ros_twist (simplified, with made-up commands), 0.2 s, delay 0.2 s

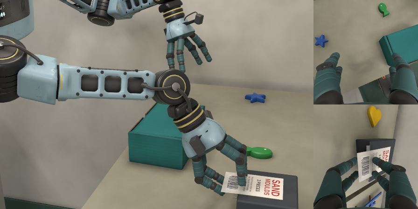R 707 -208 863, 57 1 -82, 82 1 57, 29, tips 19 -23 131, 19 22 132, -19 22 132, -19 -23 131. L 526 258 941, 39 -17 -91, -40 -92 0, 112, tips 19 66 131, 19 -66 131, -19 -66 131, -19 66 131. Base. Camera 787 -1004 1346, -26 89 -38, 96 27 -1

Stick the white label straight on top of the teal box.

right_twist: {linear: {x: 0.001, y: 0.000, z: 0.038}, angular: {x: 0.00, y: 0.00, z: 0.00}}
right_gripper: {position: 0.011}
right_thumb: {thumb_x: 0.000, thumb_y: 0.019, thumb_z: 0.000}
right_index: {index_x: 0.000, index_y: -0.021, index_z: 0.000}
right_middle: {middle_x: 0.000, middle_y: -0.026, middle_z: 0.000}
right_ring: {ring_x: 0.000, ring_y: 0.017, ring_z: 0.000}
left_twist: {linear: {x: 0.002, y: 0.001, z: 0.001}, angular: {x: 0.00, y: 0.00, z: 0.00}}
left_gripper: {position: 0.112}
left_thumb: {thumb_x: 0.000, thumb_y: 0.000, thumb_z: 0.000}
left_index: {index_x: 0.000, index_y: 0.000, index_z: 0.000}
left_middle: {middle_x: 0.000, middle_y: 0.000, middle_z: 0.000}
left_ring: {ring_x: 0.000, ring_y: 0.000, ring_z: 0.000}
cmd_vel: {linear: {x: 0.000, y: 0.000}, angular: {z: 0.00}}
